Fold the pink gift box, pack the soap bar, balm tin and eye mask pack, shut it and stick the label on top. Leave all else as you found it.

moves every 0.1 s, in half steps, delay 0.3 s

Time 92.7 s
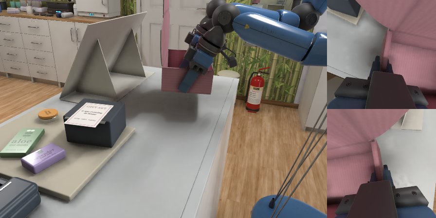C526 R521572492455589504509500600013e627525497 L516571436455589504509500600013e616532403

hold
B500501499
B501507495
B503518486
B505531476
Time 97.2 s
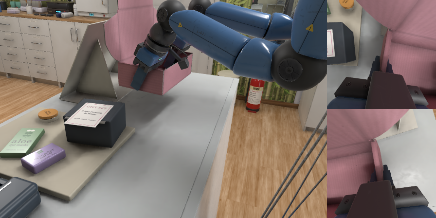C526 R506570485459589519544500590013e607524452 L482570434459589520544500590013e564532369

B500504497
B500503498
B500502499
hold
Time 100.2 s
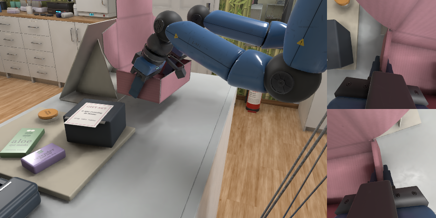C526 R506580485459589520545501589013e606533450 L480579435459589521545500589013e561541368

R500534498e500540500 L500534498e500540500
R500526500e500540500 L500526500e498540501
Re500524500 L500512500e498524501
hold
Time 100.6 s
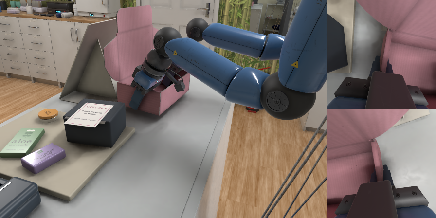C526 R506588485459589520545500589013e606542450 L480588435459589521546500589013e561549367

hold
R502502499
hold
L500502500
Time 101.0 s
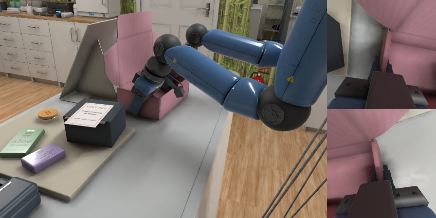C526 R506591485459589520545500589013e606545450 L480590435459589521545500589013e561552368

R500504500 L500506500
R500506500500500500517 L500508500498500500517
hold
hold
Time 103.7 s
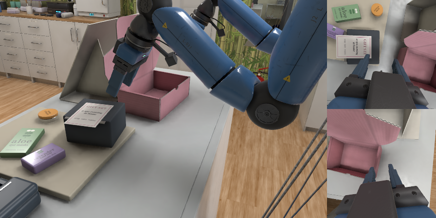C526 R517558489452588501504501600040e607544457 L471563410460591515530497596067e554551368

R485468536499444504500 L436498423504430484500
R473472528499444504500 L438498423504430484500
R462476522499442504500 L438500423504430484500
R454484513500442502500 L438508425502432484500
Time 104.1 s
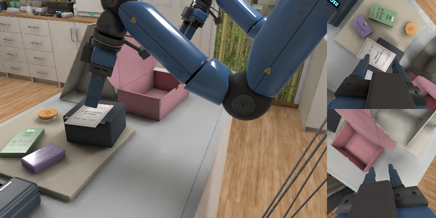C526 R516550499456587477456502590040e598534472 L455563391470595497471494595067e536546369

R449490508500446502500 L443520431501436486500
R446492503499456504500 L460548451502458492500
R452492503501466504500 L479570474501482496500
R473494502501482502500 L494550490
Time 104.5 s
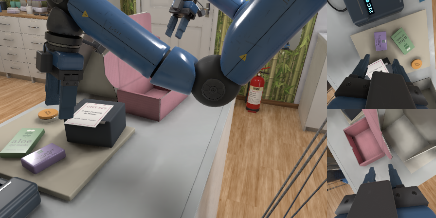C526 R509545503466585460426501567040e588522481 L443564376485598488430498572067e524539368

L502516499501500502500
hold
hold
hold
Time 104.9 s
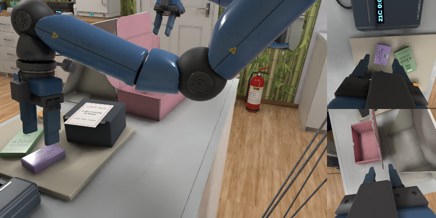C526 R499544504476585452411500545040e578505486 L437575369492599487417501556067e519536365

hold
R498500500 L498500500
R498500500 L498500500
hold
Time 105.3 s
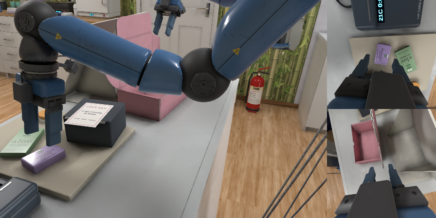C526 R499544504475585453411500545040e578505486 L438575369491599487417500556067e520537365

hold
L499518506
L496538509
L499548506
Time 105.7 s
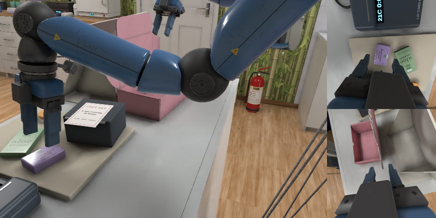C526 R499544504476585453411500546040e578505486 L437575369491599487417500556067e519537365

L500546502
L500536500500502500500
L502524499500502500470
L502514499
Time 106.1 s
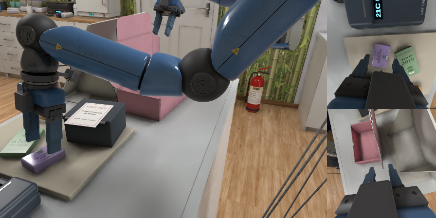C526 R499544504475585453411500546040e578505486 L437582370491599487417500556067e520537366

L500508500
L500502500
hold
hold
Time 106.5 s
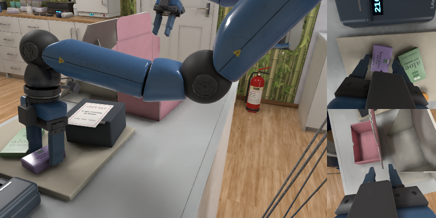C526 R499544504475585453411500546040e578505486 L437588370491599487418500557067e521537365

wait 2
L500498500
L500486500
L500466500
L500434500
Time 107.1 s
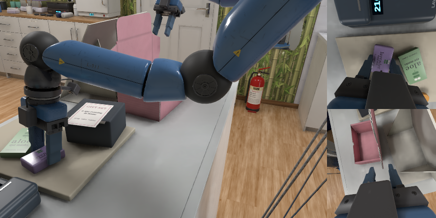C526 R499544504475585453411500546040e578505486 L437589370491599487418500557049e521537365

L503408503500502500500
L513404515500514500500
L525414533500530502500
L542442555499548506500
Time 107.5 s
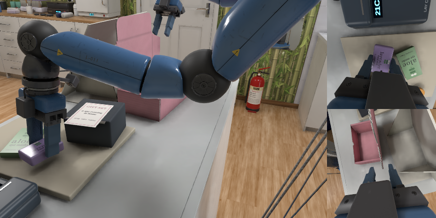C526 R499544504476585453411500546040e578505486 L437581370491599487418500557049e520537366

L556472573500562510500
L562492583500568510500
L564498585499568506500
L562500583497570503500
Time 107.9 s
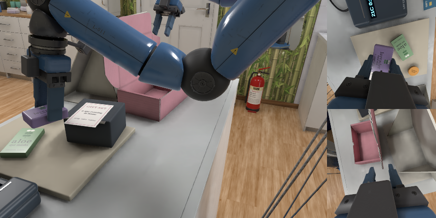C526 R499544504476585453411500546040e578505486 L442564377486598490432498573049e522538368

L562500583497570503500
L560500582500568502500
L562500583500568502500
L562500583498568501500
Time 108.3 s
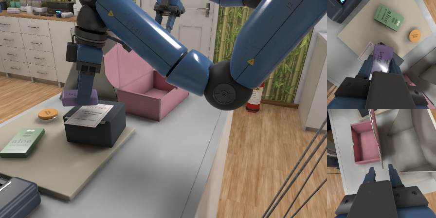C526 R499544504475585453411500546040e578505486 L457562398476597499484497599049e537545372

L562500583498564501500
L562500583500540500500
L560500582
L555504585501502496500
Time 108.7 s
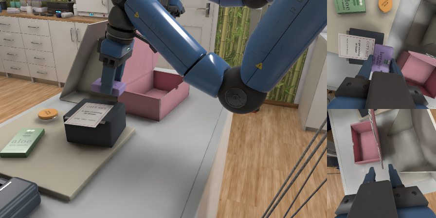C526 R499544504476585453411500546040e578505486 L470563416477597510535499594049e543547375

L547514587498500493500
L523534584494500490500
L502546577490500489500
L497532547494500492500
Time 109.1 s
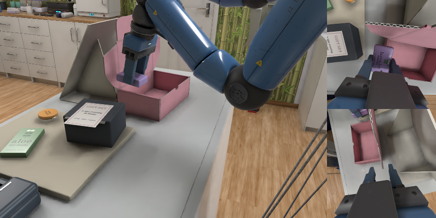C526 R499544504475585453411500546040e578505486 L483564435480597512546498589049e546546382

hold
hold
hold
L500498498
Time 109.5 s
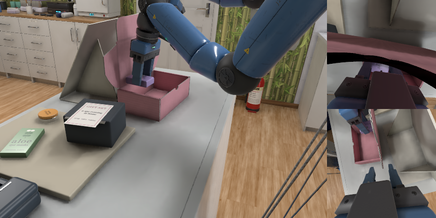C526 R499544505476585453411500546040e578505486 L484571448486599506546501589049e543543389

hold
L498518501
L500548502
L502570500
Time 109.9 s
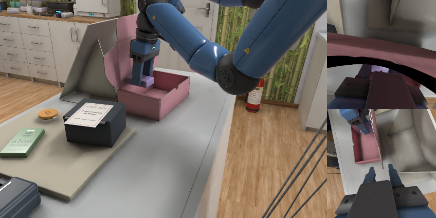C526 R499544504475585453411500546040e578505486 L484571448486599507546500589049e543543389

L502578500
L502564500502502500500
L502540500
L500522500500500500512
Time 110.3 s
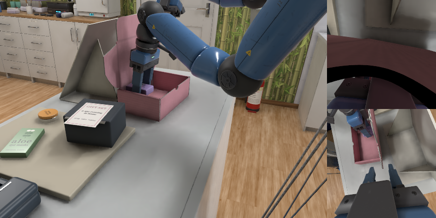C526 R499544504475585453411500546040e578505486 L484580448486599507546500589049e544544387

L500512500
L500504500
hold
hold
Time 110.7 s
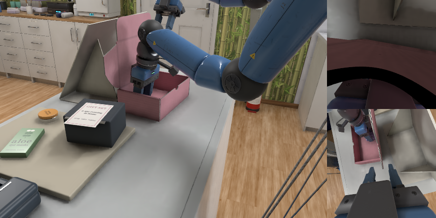C526 R499544504475585453411500546040e578505486 L484591448486599507546500589049e546545386

hold
L500490500
L500470500
L507438496500500500514
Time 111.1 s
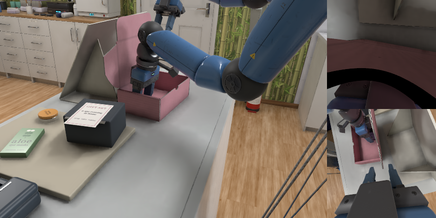C526 R499544504475585453411500546040e578505486 L484591448486599507546500589061e546545386

L519404488
L522392470503500505500
L512400443510500511500
L496428415511500513500
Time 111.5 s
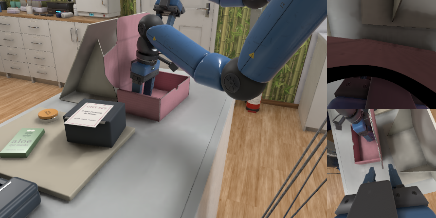C526 R499544504475585453411500546040e578505486 L485584448486599507546500589061e545545386

L477464392508500510500
L463490380502500507500
L455500380499498506500
L437502403496498501500
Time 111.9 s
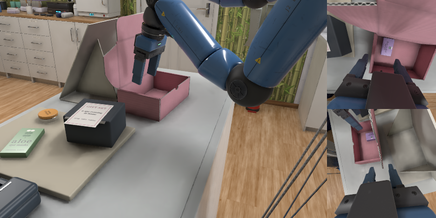C526 R499544504475585453411500546040e578505486 L486563434478597514546498588075e549549377

L408502439493500496500
L386500479490500489500
L376500511490498483500
L374500527491498486500
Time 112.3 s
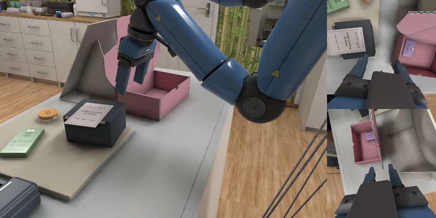C526 R499544504475585453411500546040e578505486 L474563411477596513546499589075e545548371

L375498532
L380498529
L387500526
L402514524
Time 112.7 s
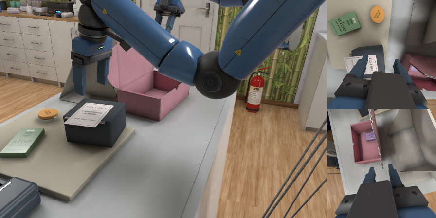C526 R499544504475585453411500546040e578505486 L451563412486599507545500589075e526538378

L425550519
L452574513
L476552506
L493516502
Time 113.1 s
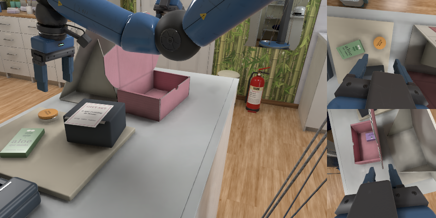C526 R499544504475585453411500546040e578505486 L425566418487599507545500589075e504517385

L500500500
hold
L500504500
L500524498
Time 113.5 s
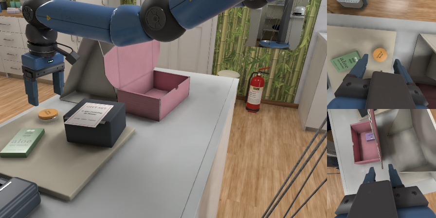C526 R499544504476585453411500546040e578505486 L420575420486599507545500589075e502514386

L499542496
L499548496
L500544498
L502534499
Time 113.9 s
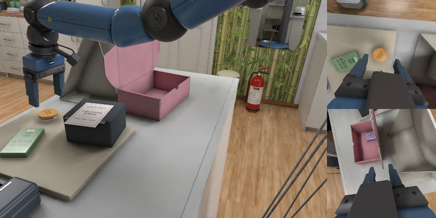C526 R499544504475585453411500546040e578505486 L420577420486599507545500589075e502514386

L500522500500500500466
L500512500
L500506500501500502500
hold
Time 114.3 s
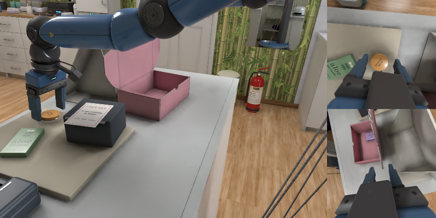C526 R499544504475585453411500546040e578505486 L420587419486599507545500589075e501512386

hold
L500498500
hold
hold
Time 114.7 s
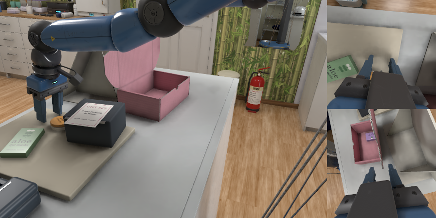C526 R499544504475585453411500546040e578505486 L420589419485599507545500589041e501512386

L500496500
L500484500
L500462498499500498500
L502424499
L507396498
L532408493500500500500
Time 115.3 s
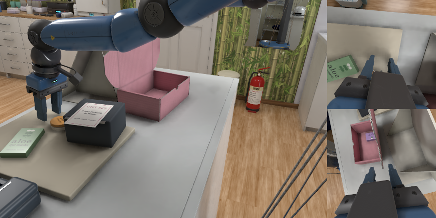C526 R499544504475585453411500546040e578505486 L420587419485599507545500589041e501512386

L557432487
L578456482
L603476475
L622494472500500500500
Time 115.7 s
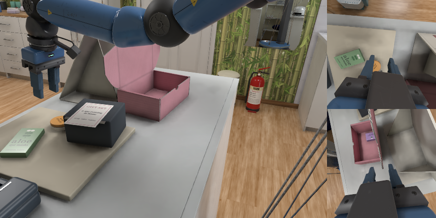C526 R499544504476585453411500546040e578505486 L424567418486599507545500589041e508521384

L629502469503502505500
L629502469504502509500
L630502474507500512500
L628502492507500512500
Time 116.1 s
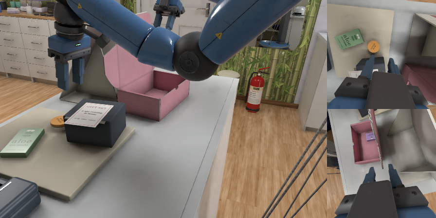C526 R499544504476585453411500546040e578505486 L447562413484598508545500589041e526539378

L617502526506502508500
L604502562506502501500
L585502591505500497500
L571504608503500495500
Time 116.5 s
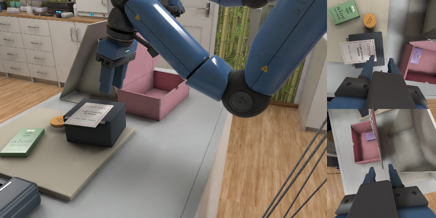C526 R499544504476585453411500546040e578505486 L474562410475596513546500589041e550550370

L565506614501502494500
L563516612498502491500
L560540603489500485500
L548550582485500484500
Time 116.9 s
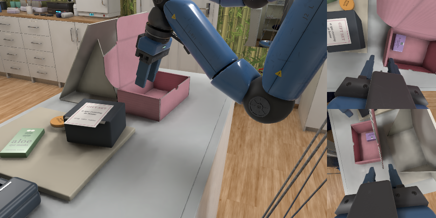C526 R499544504475585453411500546040e578505486 L492563430476596515546497589041e554550375

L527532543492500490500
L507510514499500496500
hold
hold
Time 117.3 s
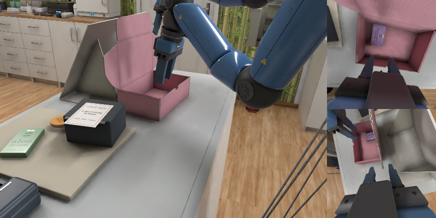C526 R499544504475585453411500546040e578505486 L502570448484598508546500589041e553548384

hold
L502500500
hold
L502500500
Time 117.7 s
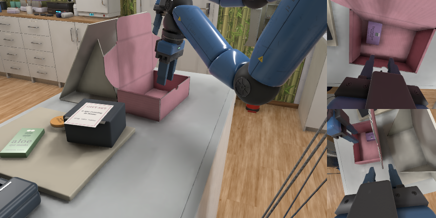C526 R499544504475585453411500546040e578505486 L503571449486599508546499589041e553547385

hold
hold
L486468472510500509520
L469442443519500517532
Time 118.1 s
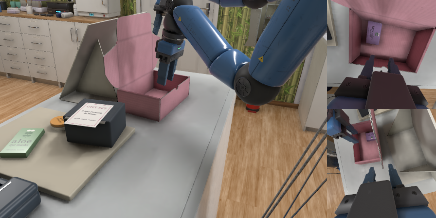C526 R499544504475585453411500546040e578505486 L503571450486599508546500589041e553547385

L454456417513500513500
L442482400504500507500
L438496392499494504500
L436500392498488501500
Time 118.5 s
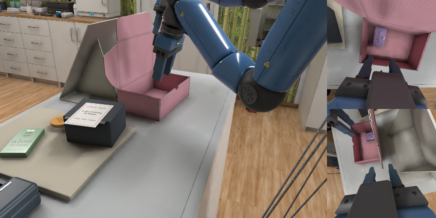C526 R499544504475585453411500546040e578505486 L497563439478596517546495588062e554550378

L430502399498484501500
L421500409498480500500
L402500435497478495500
L385500464494478490500
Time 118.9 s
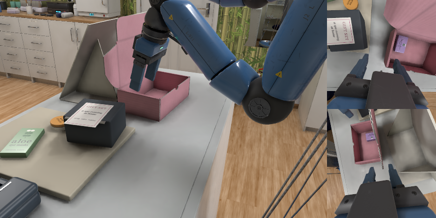C526 R499544504475585453411500546040e578505486 L485563418475596515541496591073e554551371

L375500488492478484500
L374500502491480479500
L385502507491480479500
L396502506492482482500
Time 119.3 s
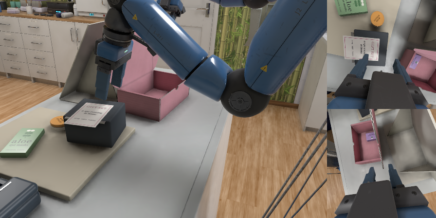C526 R499544504475585453411499546040e578505486 L463563406479597509527497596073e542547372

L415524504495486488500
L439564504497490495500
L467572502
L485538501
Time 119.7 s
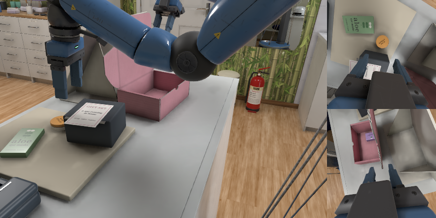C526 R499544504475585453411500546040e578505486 L439564407494600501513500599073e516532379

hold
hold
hold
L499520504
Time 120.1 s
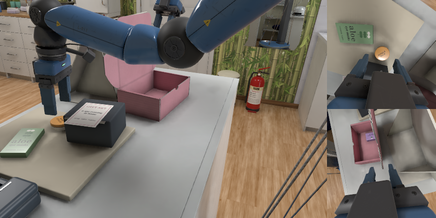C526 R499544504475585453411500546040e578505486 L432575408495600500510500600073e510525380

L499540506
L499548504
L500546502
L500536500
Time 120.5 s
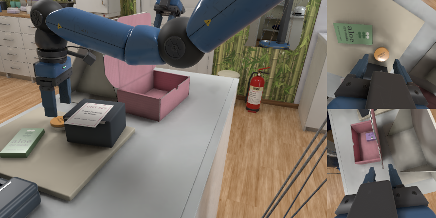C526 R499544504475585453411500546040e578505486 L432580408495600500510500600073e510525380

L500522500502500500467
L500512500
L502508500
hold
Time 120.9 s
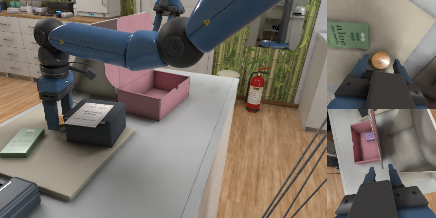C526 R499544504475585453411500546040e578505486 L432588409495600501510500600073e510525380

L500500500
hold
hold
hold
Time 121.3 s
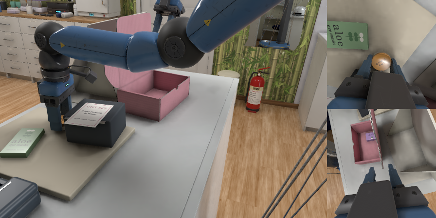C526 R499544504475585453411500546040e578505486 L432589409495600501510500600051e510525380

L500496500
L500484500
L500474498
L502480499
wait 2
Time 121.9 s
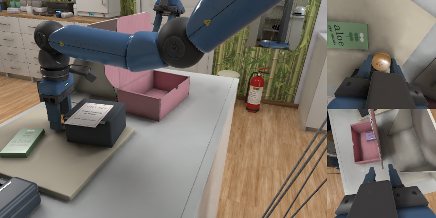C526 R499544504475585453411500546040e578505486 L432588409495600501510500600051e510526380

hold
L500452500
L502408500
L521396499
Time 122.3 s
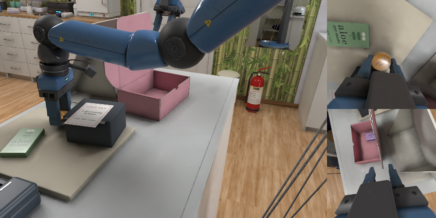C526 R499544504475585453411500546040e578505486 L432585409495600501510500600051e510526380

L546410497
L571444495502506507500
L592478493504512515500
L607496491505516520500
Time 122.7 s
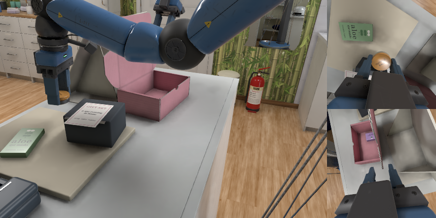C526 R499544504476585453411500546040e578505486 L437566408494600501510499600051e512528380

L616498489507520520500
L620500498508524518500
L619500508505524514500
L609500535504522507500
